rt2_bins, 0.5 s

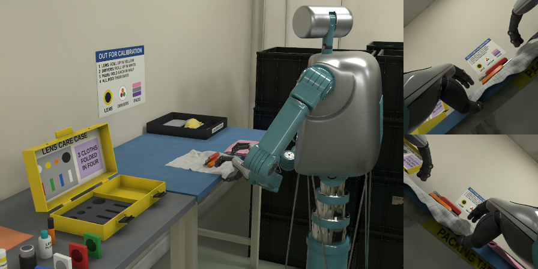R 426 -87 824, 85 12 -51, 50 7 86, 48, tips 16 17 124, 21 79 125, 4 81 126. L 425 98 824, 85 -13 -50, -50 7 -86, 49, tips 15 -16 124, 21 -79 125, 4 -81 125. Base. Camera -197 1781 1462, 38 -89 -26, -92 -39 1

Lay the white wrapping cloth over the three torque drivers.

0 126 128 133 125 140 128 158 128 134 127 128 124 128 128 125 128 125 129 134 130 141 128 160 128 122 128 128 134 128 128 133 128 128 128 128
